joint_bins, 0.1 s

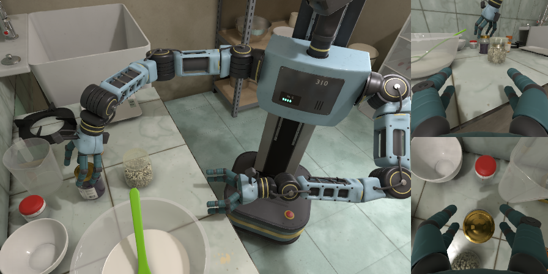R joints 86 67 -74 71 -111 77 -56, 592 -546 114, 41 -24 -88, -51 -86 0, 73, tips 18 -47 132, 19 43 133, -19 46 133, -19 -47 133. L joints 53 19 -80 94 25 -7 120, 481 -190 54, 36 -93 -12, -93 -36 0, 94, tips 18 55 131, 19 -55 131, -19 -55 131, -19 55 131. Torso joints 462. Camera 931 -73 731, -68 -22 -70, -35 94 4

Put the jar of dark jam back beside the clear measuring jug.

128 128 128 128 128 128 128 227 128 127 128 128 128 128 128 127 128 128 128 128 128 128 128 128 128 128 128 215 128 128 128 128 128 128 128 128 128 128 128 128 128
